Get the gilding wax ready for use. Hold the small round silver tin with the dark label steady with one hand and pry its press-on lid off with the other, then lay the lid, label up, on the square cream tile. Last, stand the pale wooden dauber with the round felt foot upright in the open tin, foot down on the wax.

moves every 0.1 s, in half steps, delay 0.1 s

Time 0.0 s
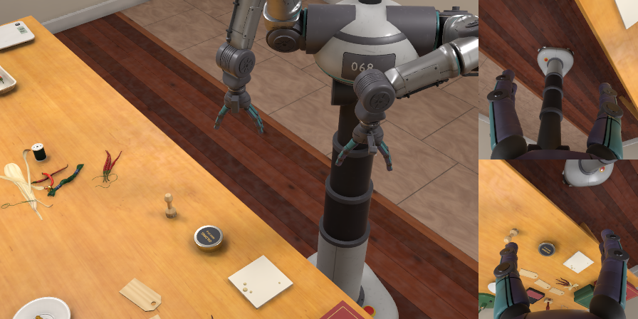C540 R491694505500600500599500488083t500450596i508549597m492549597e511603525 L554690467500600500401500513083t500550596i508451597m492451597e606633482

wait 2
R500504498498506500500
R500510492497514497500
R501516486495522497500e473508492
R500522480493532494500e463512492
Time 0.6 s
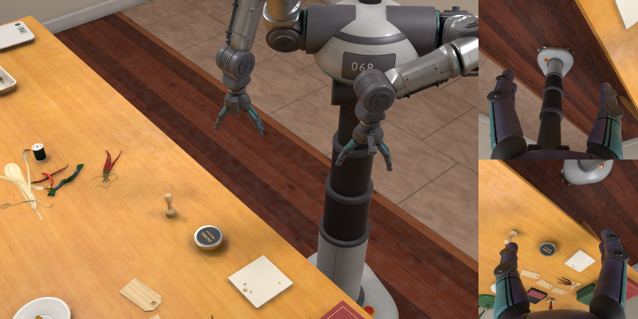C540 R491695504501600499599499483083t500450596i508549597m492549597e509604524 L554690467500600500401500513083t500550596i508451597m492451597e606633482

R501528476492542492500e455518488
R502534470488552489500e450524487
R503538466486562487500e443530488
R504540462485572482500e439536489
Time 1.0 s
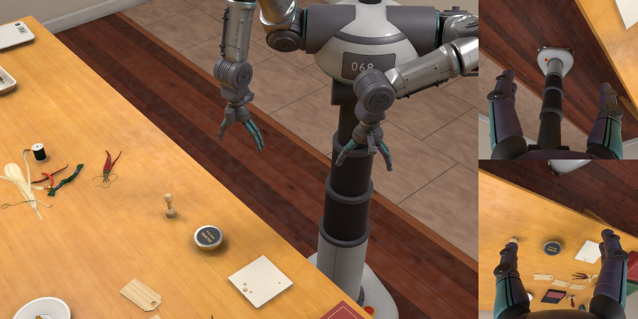C540 R492701499505599491589491455083t500450596i508549597m492549597e500607522 L554690467500600500401500513083t500550596i508451597m492451597e606633482

R505540460484580478500e434542492
R503540460483588474500
R499540459482594469500
R494538460481600463500e433562508
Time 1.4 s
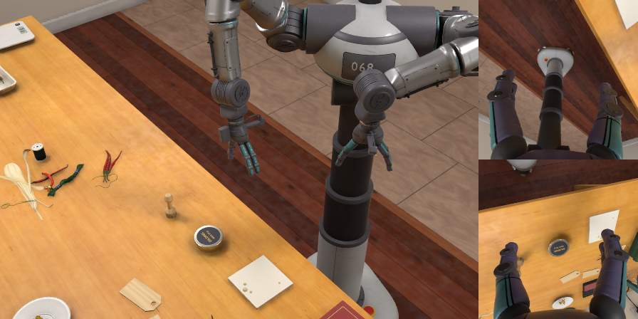C540 R493710490511596475546473416083t500450596i508549597m492549597e487616520 L554690467500600500401500513083t500550596i508451597m492451597e606633482

R488536463482602459500e438564513
R481532465481604457500e445564517
R473528472481604457500e450564524
R468524479481600455500e457562528
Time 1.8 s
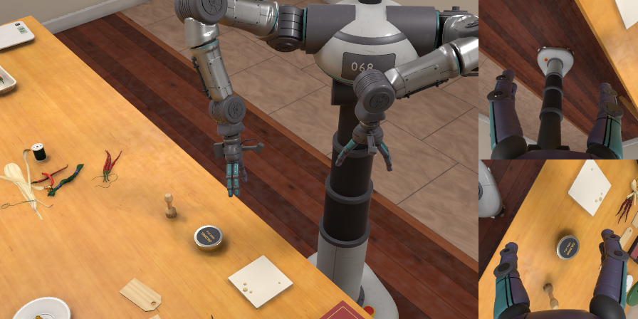C540 R490718481511588454468459415083t500450596i508549597m492549597e473630522 L554690467500600500401500513083t500550596i508451597m492451597e606633482

R462522486481596457500e463558531
R459520491482590459500e468552534
R459518499481580463500e477548530
R460514504482568468500e481538531
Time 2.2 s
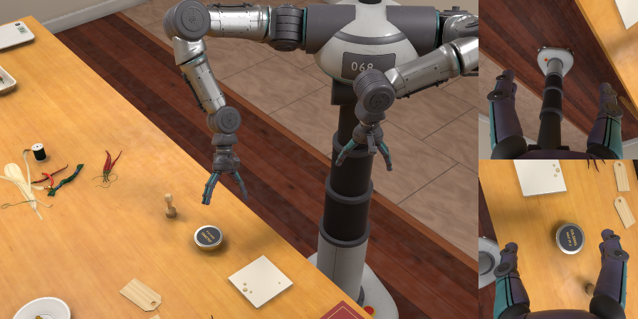C540 R482723477498579438410471466083t500450596i508549597m492549597e465642529 L554690467500600500401500513083t500550596i508451597m492451597e606633482

R466510505485556474500e486530526
R472508506488544481500e492524517
R480506506490532488500e495518511
R489504504495518493500
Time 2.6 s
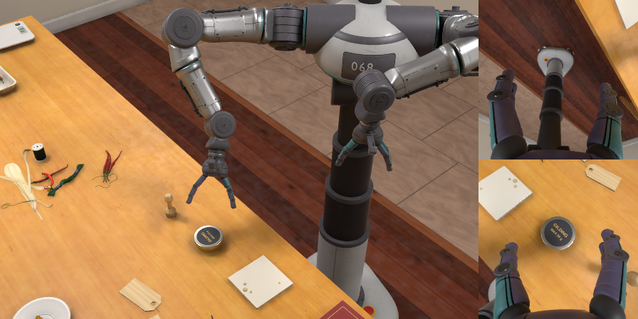C540 R474725478485573433401489510083t500450596i508549597m492549597e462649534 L554690467500600500401500513083t500550596i508451597m492451597e606633482

R496500501
hold
hold
R502502500
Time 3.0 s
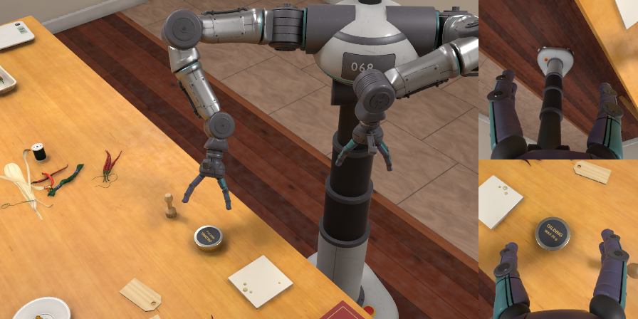C540 R472726478482572433402492519083t500450596i508549597m492549597e461650535 L554690467500600500401500513083t500550596i508451597m492451597e606634482

R502510492500498500500t500504500i500496500m500496500
R501520484t500505500i500495500m500495500
R502534474500496500500
R501544466500494500500t500503500i500499500m500499500
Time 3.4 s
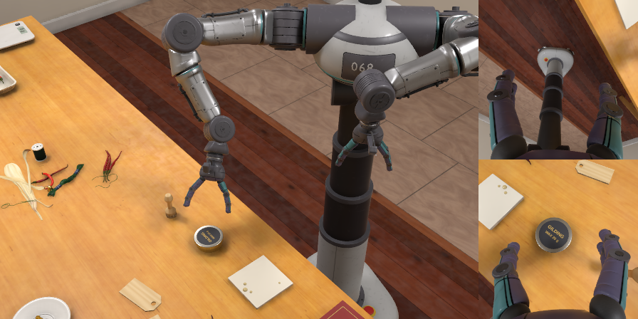C540 R472728476482572433402492518081t500453596i508546597m492546597e462652532 L554690467500600500401500513083t500550596i508451597m492451597e606634482

R502546470498494500500t500512502i500491502m500491502
R503542478t500500499i500499500m500499500
R501536488500498500500t500504501i500496501m500496501
R499530494t500519500i500485501m500485501
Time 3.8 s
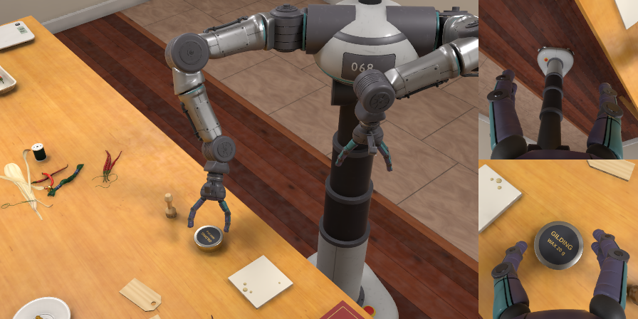C540 R473737470485572432401493514068t500461597i508540598m492540598e465659524 L554690467500600500401500513083t500550596i508451597m492451597e606634482

R500522498t500501500i500499500m500499500
R500514498t500493498i500505498m500505498
R498508500t500490498
Rt500494499
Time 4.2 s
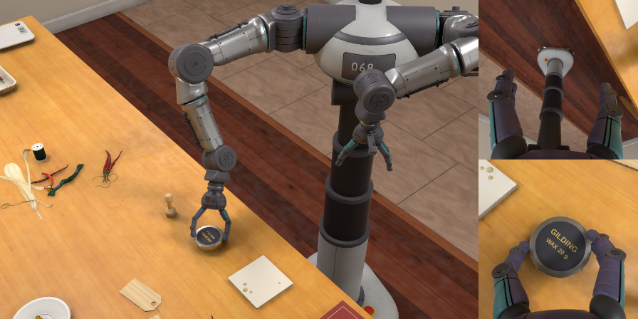C540 R473742469485572432401493514065t500462597i508537598m492540598e466663521 L554690467500600500401500513083t500550596i508451597m492451597e606634482

R500500500
Rt500501500
Rt500505500i500498500m500498500 Lt500498500i500502500m500502500
Rt500506500i500494500m500494500 L500498502493504503500t500495500i500505500m500505500
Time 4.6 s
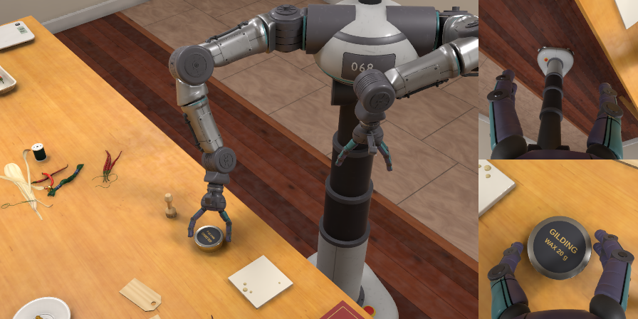C540 R473743469485572432401493514075t500456596i508542597m492543597e466663521 L554690467500600500401500513083t500550596i508451597m492451597e606634482

L499496504485510505500t500495500i500505500m500505500
Ri500495500m500494500 L501492504474516509500t500495501i500503501m500503501
Rt500502500i500494500m500494500 L501490504462522514500t500480503i500515503m500515503
Ri500494500m500498500 L501490504451528518500t500499500i500501500m500501500
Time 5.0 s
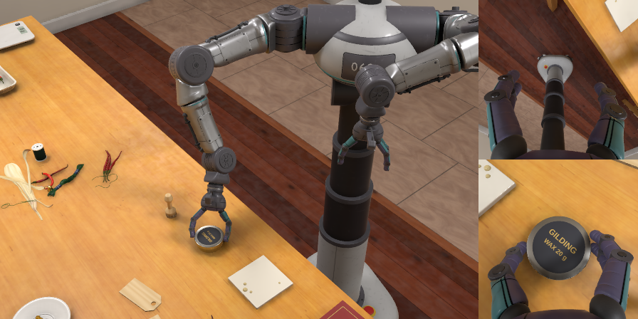C540 R473743469485572432401493514064t500462596i508537597m492537596e466663521 L554690467496599489402498520078t500545596i508456597m492456597e608631483

Rt500497500i500494500 L501488506445532519500t500487501i500511501m500511501
Ri500495500 L501488506442534522500t500509498i500494498m500494498
R502498502i500495500 L501488506443534527500t500507498e529490506
R504490501i500495500 L501490506448534532500e541518490
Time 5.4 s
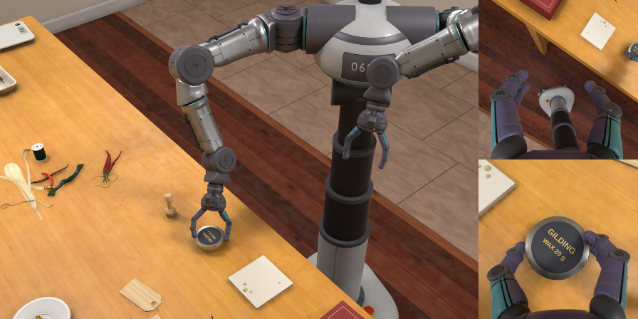C540 R473743469485572432401493514062t500460596i508530597m492536596e466663521 L554687468476586455409497542060t500535598i508464599m492464599e613623488

R506482499500498500500i500495500 L499490504450536534500e549542480
R510468500500496498500i500495500m500500501 L499488504451536538500
R515452497498494498500i500495500 L497486503452536543500
R522434493498490500500i500495500 L498488502455534546500
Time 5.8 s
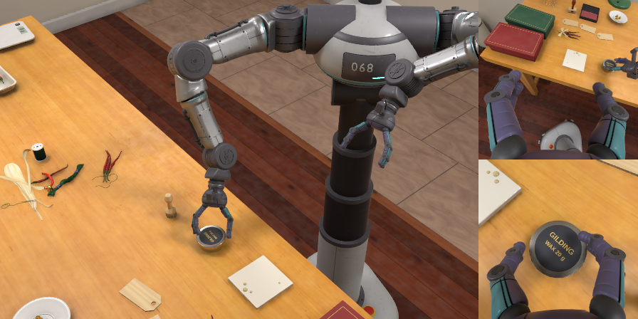C540 R474739469487572432401493512061t500459596i508525597m492536597e465660522 L553685469444555438425497566075t500543596i508457597m492457597e623631484

R526420485498486500500i500495500 L498488502459534548500
R530412476497482497500i500495500m500501500 L500488502462534551500
R533406470497478497500i500495500 L500488502466534554500
R536404467497476497500i500495500 L498488502467534556500
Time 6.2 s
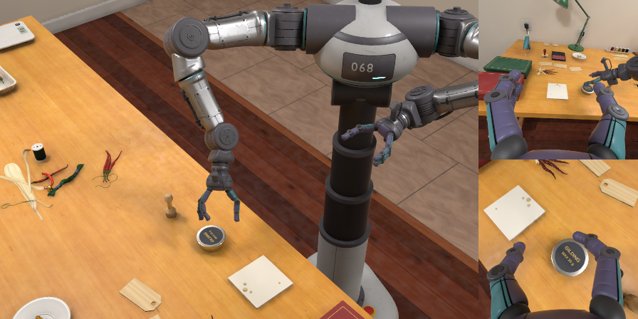C540 R479723466494571430400495503058t500459596i508520597m492536597e465649525 L552682469417512445445495583076t500544596i508457597m492457597e636651483

R536402465497476497500i500495500m500501499 L498490500469534557500
R540402466495476497500i500495500 L498492502474534556500
R543404471495476497500i500495500 L495490503477536557500
R548406476497476497500i500495500m500501500 L495488505483536560500
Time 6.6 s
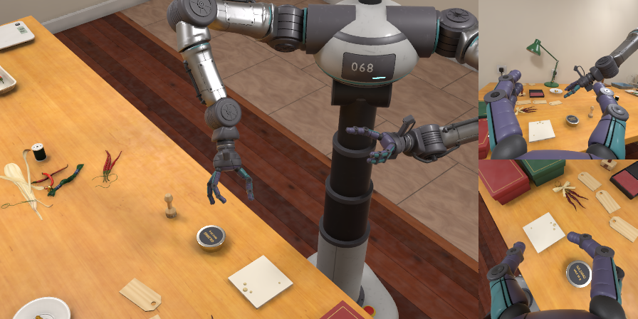C540 R488702459509569428401497485056t500459596i508514597m492537597e470633526 L552679469411466469468497595076t500544596i508457597m492457597e640669485

R553406481497478497500i500495500 L495490505486536563500
R558408488497478497500i500495500 L495490505490536563500
R560410497495478497500i500495500 L493488505491536559500
R561412509495478497500i500495500 L493482503492530554500
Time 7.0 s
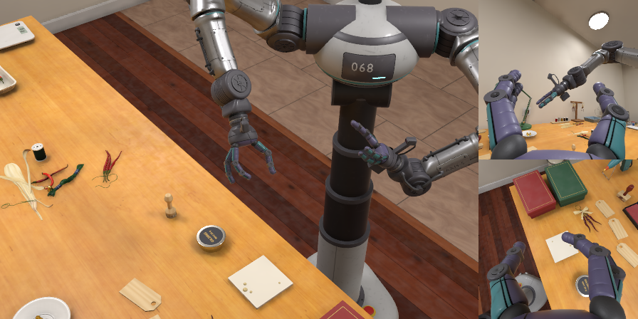C540 R499682455523566429405498468054t500459596i508508597m492538597e479619527 L551676470432427496496499600076t500544596i508457597m492457597e626677482

R562420518497478497500i500495500 L493478503494524546500
R546444516498486498500t500515500i500495498m500493501 L496480501498516528500
R528468512498492500500t500533495i500484490m500478499 L498486502499506512500
R518480510498494500500t500506500i500498500m500498500 L500490500499502504500
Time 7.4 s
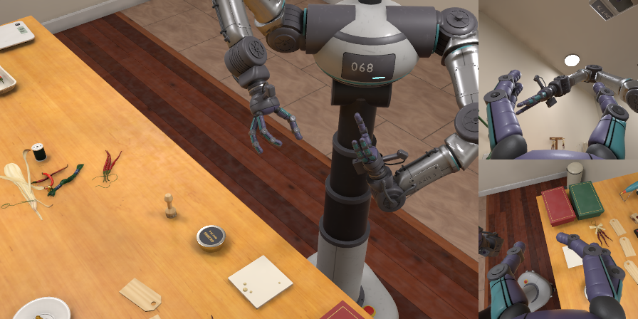C540 R512666457534564431411499455047t500461596i508503597m492537597e487610533 L550672471459409510514505599076t500544596i508457597m492457597e613682482

R516482510500494500500t500499500m500500499 L500492500499502504500
R517482508500496498500t500495501m500502500e500496510 L498492500501502504500
R519482508498496498500t500504500m500495500e490504510 L498492502501502504500
R520484511500494498500m500495500e477512511 L498492502499502504500
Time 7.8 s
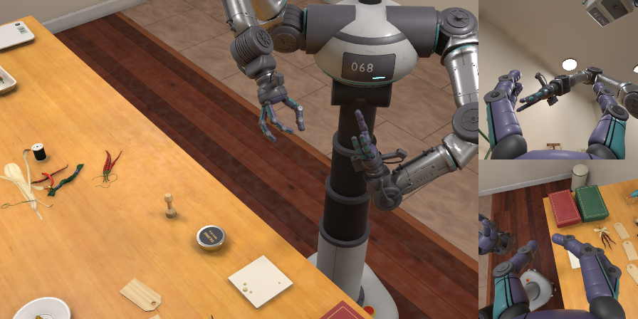C540 R516662459537564432413499452031t500473596i508500596m492530597e488608536 L550670471463408511516505599076t500544596i508457597m492457597e611682482

R522482513500492500500t500505500m500495500e467522511 L498492502
R539472519498490500500t500505500m500495500e465524511 L500488502500500502500
R562466528496488499500t500505500m500495500e480514508 L500486502
R579474533496486499500t500506500m500495500e504496501 L500490502
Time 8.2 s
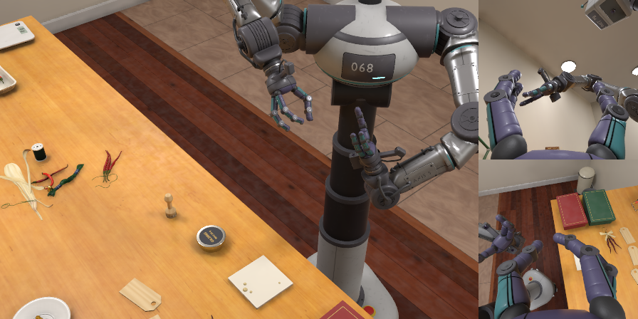C540 R522657462541563434416499446022t500479596i508501596m492524597e482612538 L550668471465407511516506598076t500544596i508457597m492457597e611681481

R586488535497484497500t500506500m500495500e524482495
R581498532498486498500t500506500m500495500e534476493 L500498500
R570500527498488498500t500506500m500495500e537476492
R553502522498490498500t500506500m500495500e530482494
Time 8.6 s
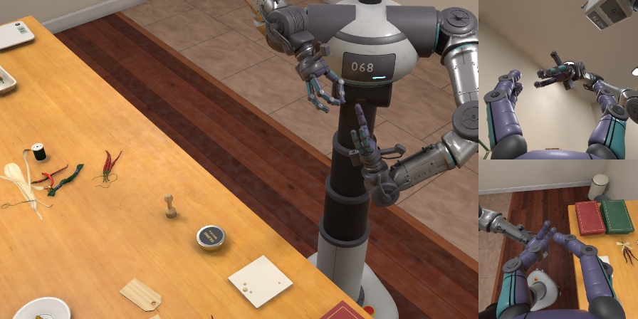C540 R539654469549561437422498438013t500486596i508501596m492518597e486609538 L550667471465407511516506599076t500544596i508457597m492457597e611680481

R534502514500494498500t500506500m500495500
R517500508500496500500t500506500m500494500
Rt500506500m500494500
Rt500505500m500494500
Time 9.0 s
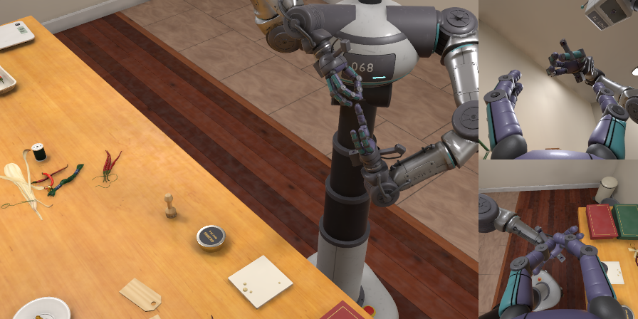C540 R547654473553560440425499433003t500493596i508501596m492513597e491606537 L549667471465407511516506598076t500544596i508457597m492457597e611680481

Rm500494499
R497500497t500498499i500504500m500496500
R477502493t500494499i500507500m500501500
R450502485t500491499i500510500m500506500
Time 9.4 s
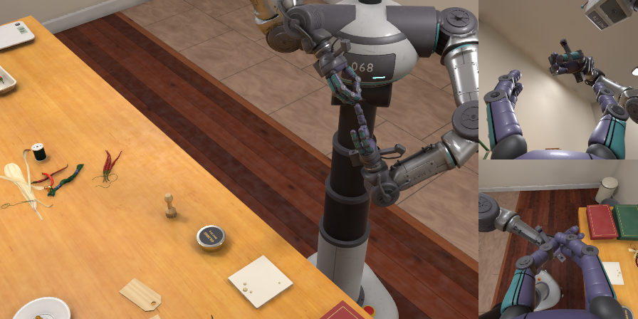C540 R547654473553560440426499433000t500496597i508503597m492506597e491606537 L549667471465407511516506598076t500544596i508457597m492457597e611680481

R421504477t500489500i500512500m500510500
R402508472t500489500i500512500m500512500
R396508471t500488500i500512500m500512500
R397508474t500488500i500512500m500512500
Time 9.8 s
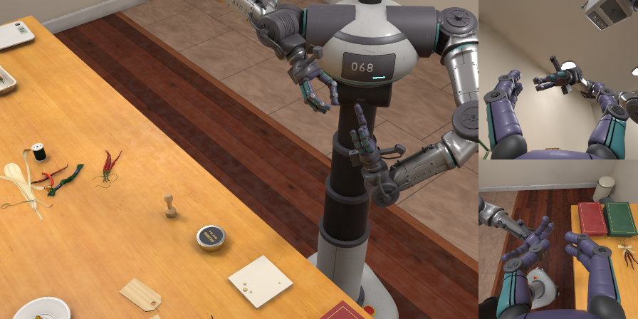C540 R532655468553560440425499433019t500485596i508514597m492514597e475619537 L549667471465407511516506598076t500544596i508457597m492457597e611680481

R411508477t500488500i500512500m500512500
R430506481t500488500i500513500m500512500
R459502489t500488500i500513500m500512500
Rt500488500i500512500m500512500
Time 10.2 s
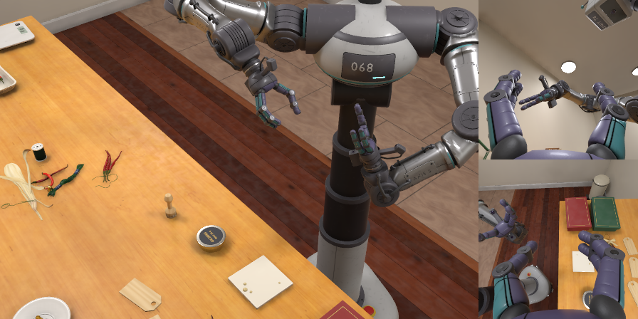C540 R512657463553560440425499433047t500471596i508528597m492528597e466633539 L549667471465407511516506598076t500544596i508457597m492457597e611680481

Rt500488500i500512500m500512500
Rt500490500i500511500m500511500
hold
hold
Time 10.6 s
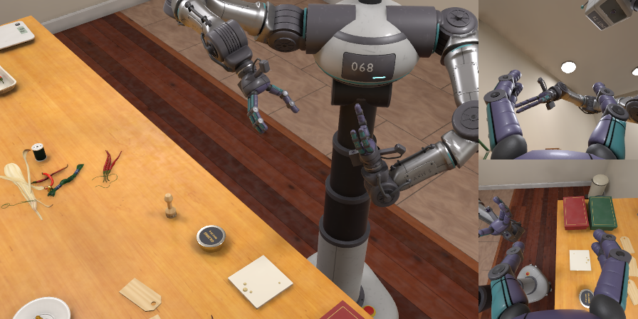C540 R511657462553560440425499433076t500456596i508543597m492543597e465633539 L549667471465407511516506598076t500544596i508457597m492457597e611680481

hold
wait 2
R500498500
hold
hold
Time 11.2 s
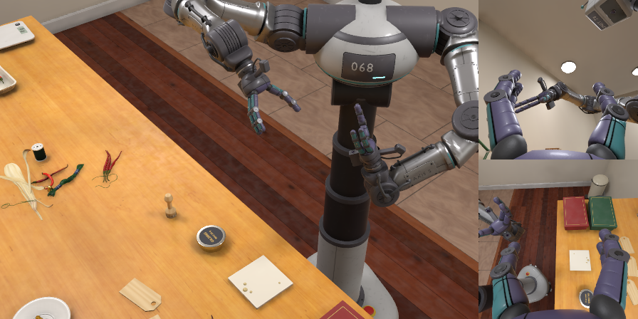C540 R511657462553560440425499433082t500453596i508547597m492546597e465633539 L549667471465407511516506598076t500544596i508457597m492457597e611680481

R502500500
R504504499499500496500
R508510493498498491500
R510516490497496487500
R514524485494496480500
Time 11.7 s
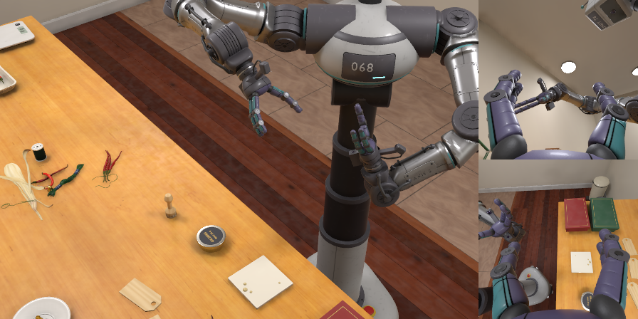C540 R512658462555558440426500433082t500453596i508547597m492546597e465634538 L549667471465407511516506598076t500544596i508457597m492457597e611680481

R512530480493498476500
R507538477491504474500
R498546473489510473500
R488556473489520473500
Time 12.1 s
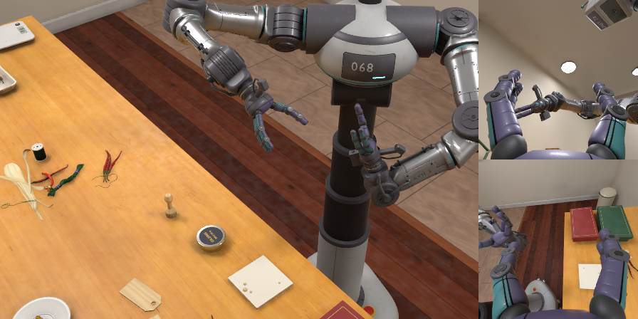C540 R514664457564545437427509432082t500453596i508547597m492546597e464640535 L549667471465407511516506598076t500544596i508457597m492457597e611680481

R473570474493530478500
R458584477497538485500
R444598486504544493500
R433612500512548503500e495532503
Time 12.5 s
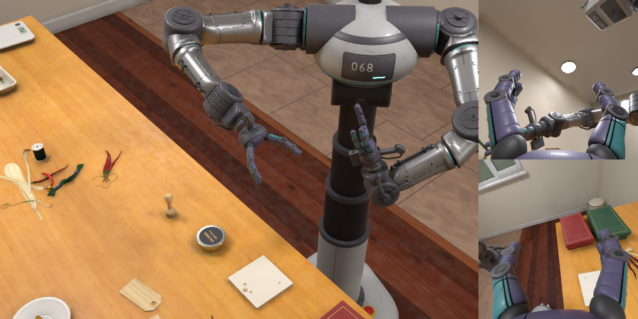C540 R508679451555531423417519448082t500453596i508547597m492546597e462651533 L549667471465407511516506598076t500544596i508457597m492457597e611680481

R427620515518548512500e495542511 Le500500500
R423626532525548518500e497542516
R426622549530544523500e498534518
R432612559533536526500e499528516
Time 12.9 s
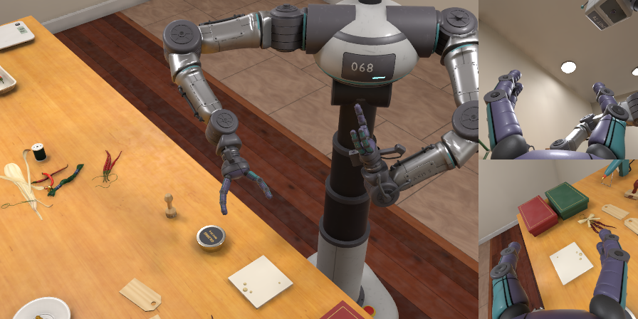C540 R492704454523544413403517483082t500453596i508547597m492546597e461659535 L549667471465407511516506598076t500544596i508457597m492457597e611681481

R441598565536530524500e499520514
R451580565532524521500e499516516
R465558556527516518500e499512512
R477540542520510512500e500510508
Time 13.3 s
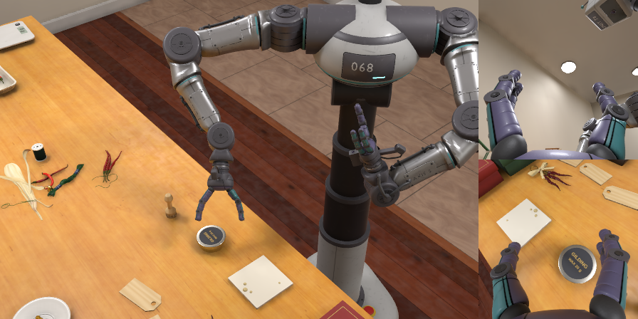C540 R478726467494566425400500508082t500453596i508547597m492546597e461664538 L549667471465407511516506598076t500544596i508457597m492457597e611680481

R487520524511506506500
R494508509
hold
R502498500500500500500
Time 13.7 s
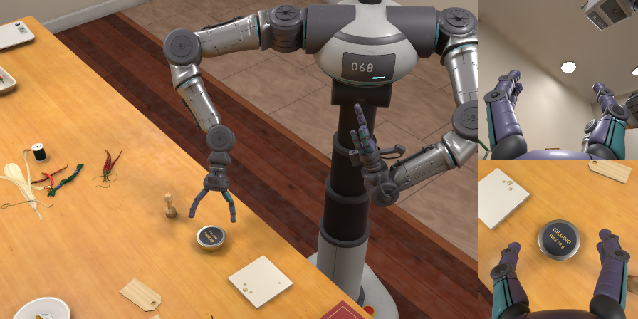C540 R475732473486572432401493513082t500453596i508547597m492546597e460665540 L549667471465407511516506598076t500544596i508457597m492457597e611680481

hold
R500500498t500502500i500499500m500499500
R499510494t500504500i500496500m500496500
R498520489
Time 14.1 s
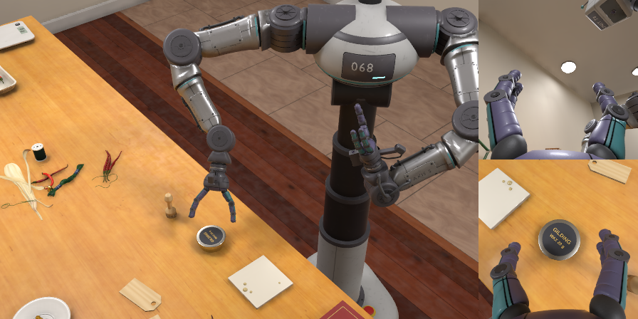C540 R475732473486572432401493513082t500454596i508547597m492546597e460665540 L549667471465407511516506598076t500544596i508457597m492457597e611680481

R497530487t500501500i500501500m500501500
R497536485t500514502i500491502m500491502
R499536487t500500499i500499499m500499499
R498530489t500508501i500494501m500494501
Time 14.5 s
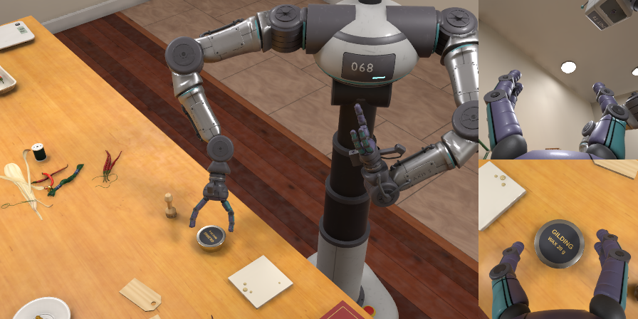C540 R474738471486572432401493513073t500459597i508543598m492543598e462668535 L549667471465407511516506598076t500544596i508457597m492457597e611680481

R499520494t500521498i500483500m500483500
R500510498t500501500i500499500m500499500
R500504500t500491498i500506498m500504498
Rt500488498i500511498m500504499
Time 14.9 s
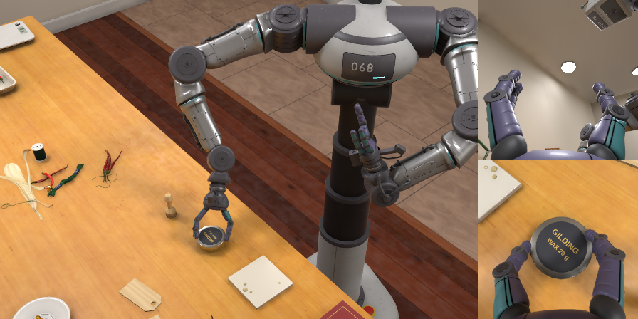C540 R474742469486572432401493513059t500466597i508533599m492539598e463671532 L549667471465407511516506598076t500544596i508457597m492457597e611680481

Ri500507498
Rt500497500m500501500
Rt500507500i500498500m500498500
Rt500509500i500494500m500495500
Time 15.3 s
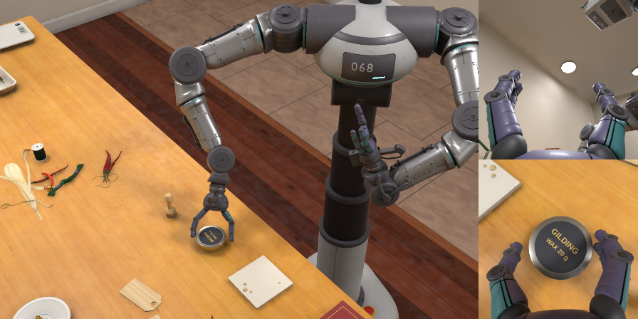C540 R474743469486572432401493513076t500456596i508543596m492543597e463671531 L549667471465407511516506598076t500544596i508457597m492457597e611680481

Rt500506500m500495500
Ri500495500m500495500
Ri500495500m500495500
Rt500501500i500494500m500495500
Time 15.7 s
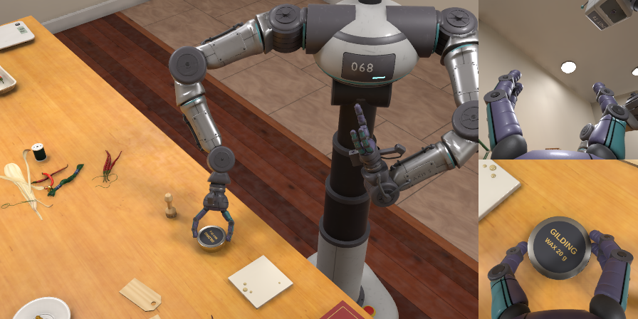C540 R474743469486572432401493513064t500462596i508536597m492538597e463671531 L549667471465407511516506598076t500544596i508457597m492457597e611680481

Rt500498500i500494500m500501500
Rt500498500i500494500m500501500
Ri500495500
Ri500495500
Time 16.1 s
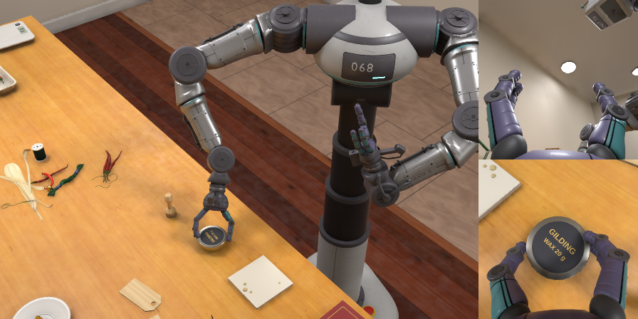C540 R474743469486572432401493513062t500461596i508530597m492538597e463671531 L549667471465407511516506598076t500544596i508457597m492457597e611680481

Rt500503500i500499500m500498500
Rt500523499i500485498m500484500
Rt500539491i500473493m500470496
Rt500546483i500463487m500464492
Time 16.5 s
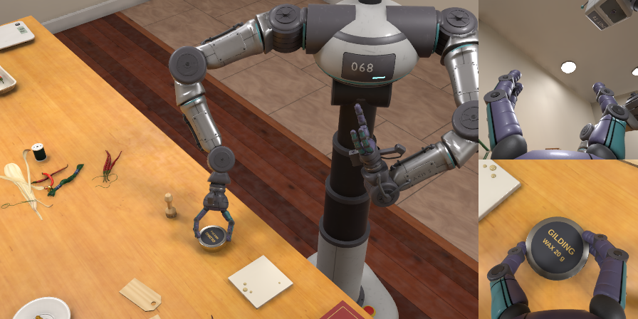C540 R474743469486572432401493513058t500463596i508530597m492535597e463671531 L549667471465407511516506598076t500544596i508457597m492457597e611680481

Ri500463486
Rt500544482i500461484m500463490
hold
Ri500460484
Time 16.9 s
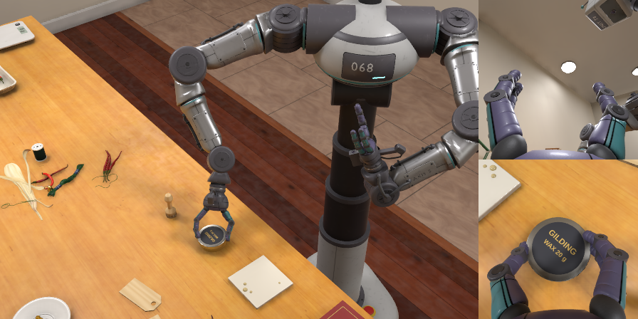C540 R474743469486572432401493513056t500465596i508530597m492535597e463671531 L549667471465407511516506598076t500544596i508457597m492457597e611680481

hold
hold
R502492500
R506482501
R512466501500496500500
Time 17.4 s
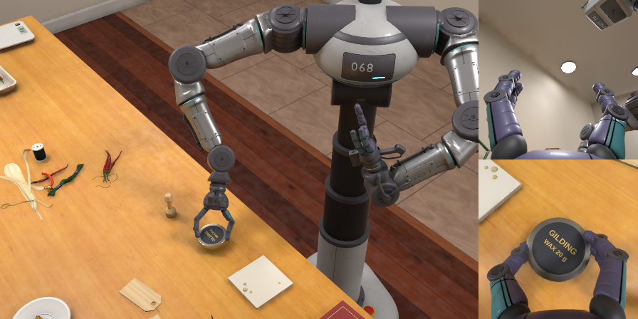C540 R474742469486572432401493513056t500465596i508530597m492535597e463670532 L549667471465407511516506598076t500544596i508457597m492457597e611680481

R515452497500494500500
R520434492498490500500
R524422485498486500500
R528412475497482497500
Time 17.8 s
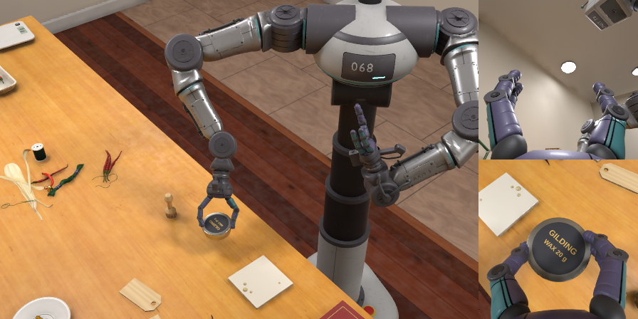C540 R478730468490571431400493507056t500465596i508530597m492535597e462665535 L549667471465407511516506598076t500544596i508457597m492457597e611680481

R532406468497478497500
R534404466497476497500
R536402467497476497500
R540402468495476497500e501476494
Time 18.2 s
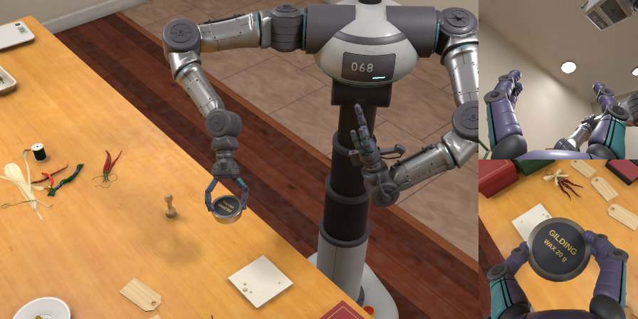C540 R485710461503570428400495491056t500465596i508530597m492535597e461658537 L549667471465407511516506598076t500544596i508457597m492457597e611680481

R543404471495476497500e505478487
R548406478497476497500
R553406483497476497500
R557408492497478497500
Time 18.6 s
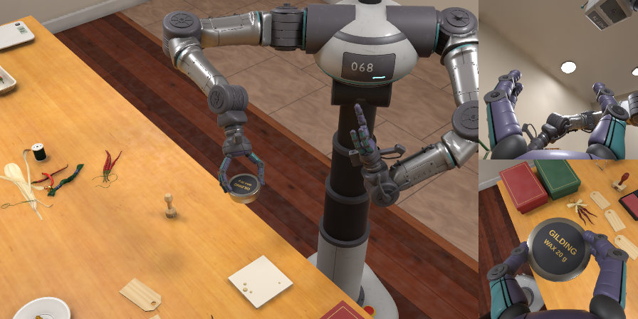C540 R495689455517567428404497474056t500465596i508530597m492535597e461653535 L549667471465407511516506598076t500544596i508457597m492457597e611680481

R560410499497478497500
R561412509497478497500
R564416518497478497500
R565422529497480497500
